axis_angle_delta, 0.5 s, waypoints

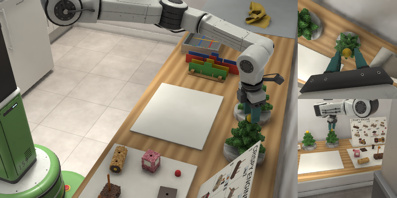R 952 117 192, 14 10 -98, 60 -80 0, 42. Base. Camera 972 -904 971, -29 75 -60, 93 36 0

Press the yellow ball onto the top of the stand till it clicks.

position: -0.1 0.1 0.9; rotation: 0.68 0.70 -0.22 0.2; gripper: 5.5
base: 0.0 0.0 0.0
